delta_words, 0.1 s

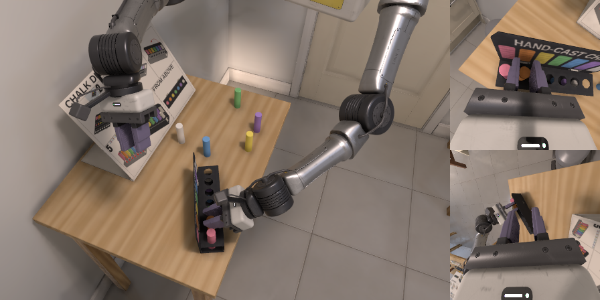R -180 537 417, 10 85 -52, -91 28 29, 26. L -35 776 367, -83 56 -6, -8 0 100, 20. Base. Camera 867, 0 80 60, 100 0 0

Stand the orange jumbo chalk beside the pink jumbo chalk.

R right 0 L down 6 tipaway 0 open 15 B500500500
